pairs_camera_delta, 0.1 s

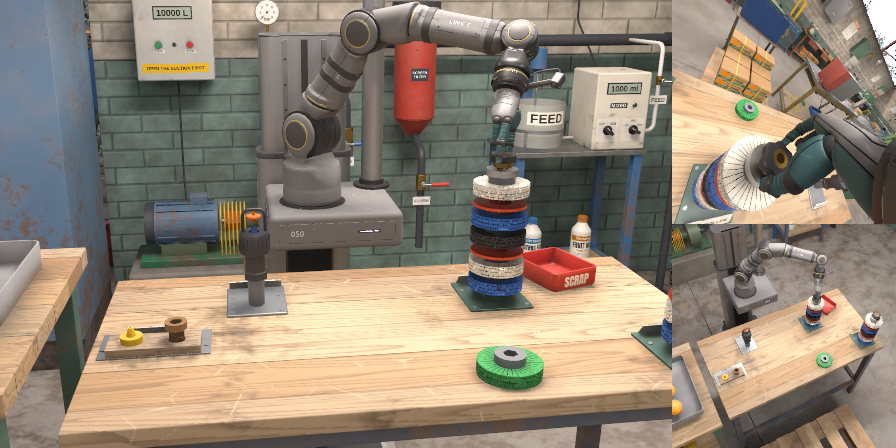R 298 -123 1313, 0 95 30, -48 27 -84, 33, tips 12 8 104, 13 69 105, 5 38 53. Base. Camera 559, 0 -95 -30

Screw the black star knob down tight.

position x=+0 y=-1 z=+0 rotation rx=+0.0 ry=-32.4 rz=-10.1 grip=+6 thumb thumb_x=+0 thumb_y=-4 thumb_z=+0 index index_x=+0 index_y=+5 index_z=+0 middle middle_x=+0 middle_y=-2 middle_z=+6 | base forward=+0 left=+0 turn_left=+0.0
